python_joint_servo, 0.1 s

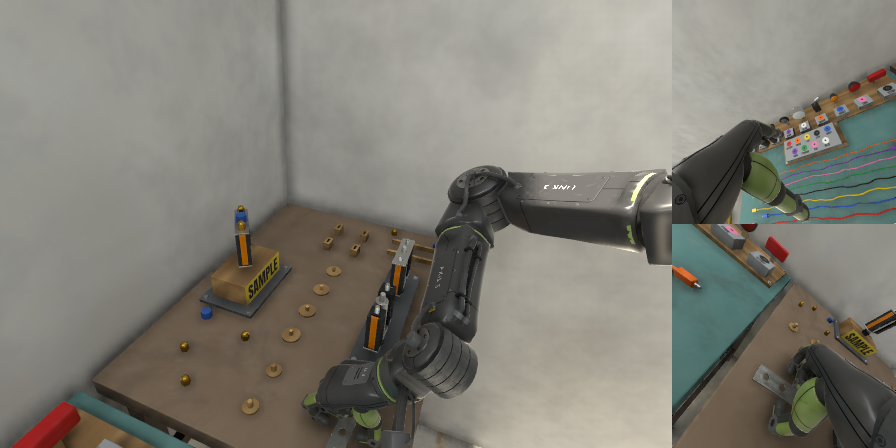R joints 61 49 -95 122 21 -82 99, 421 -186 -2, 0 0 -100, 96 -26 0, 23, tips 16 20 107, 17 73 107, 6 44 74, -10 40 66, -22 39 59. L joints 86 54 -43 97 68 -104 31, 512 321 382, 0 0 -100, -100 0 0, 96, tips 15 12 123, 21 -106 124, 4 -106 125, -13 -107 122, -28 -104 102. Torso joints 437. Base. Camera 401 137 547, 11 -85 -52, -99 -14 3
right.servo_j([1.060, 0.856, -1.658, 2.128, 0.370, -1.431, 1.731])
right.gripper.move(0.023)
right.move_thumb(0.016, 0.020, 0.107)
right.move_index(0.017, 0.073, 0.107)
right.move_middle(0.006, 0.044, 0.074)
right.move_ring(-0.010, 0.040, 0.066)
right.move_little(-0.022, 0.039, 0.059)
left.servo_j([1.499, 0.940, -0.750, 1.698, 1.191, -1.810, 0.544])
left.gripper.move(0.096)
left.move_thumb(0.015, 0.012, 0.123)
left.move_index(0.021, -0.106, 0.124)
left.move_middle(0.004, -0.106, 0.125)
left.move_ring(-0.013, -0.107, 0.122)
left.move_little(-0.028, -0.104, 0.102)
torso.move(0.437)
base.move(0.000, 0.000, 0.000)

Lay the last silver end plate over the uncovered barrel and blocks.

right.servo_j([1.053, 0.855, -1.661, 2.122, 0.361, -1.426, 1.734])
right.move_thumb(0.017, 0.020, 0.107)
right.move_little(-0.021, 0.039, 0.059)
